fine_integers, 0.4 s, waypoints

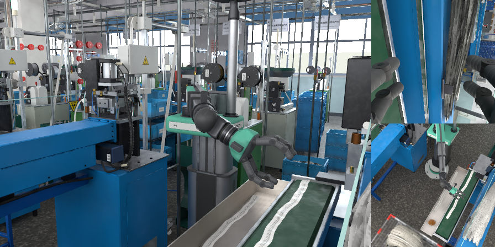R 732 646 1110, -1 90 -44, 0 44 90, 80, tips 18 -48 147, 18 48 147, -18 48 147, -18 -48 147. Camera 1562 855 1374, -84 -51 -18, -52 86 1
73150,64627,111034,74,-26643,-16557,7981,1845,-4791,14660,1842,4790,14670,-1842,4791,14670,-1842,-4827,14685

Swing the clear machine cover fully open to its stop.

73159,61925,108463,127,-27644,-14949,8050,1845,-4788,14663,1842,4840,14651,-1842,4840,14651,-1842,-4886,14659
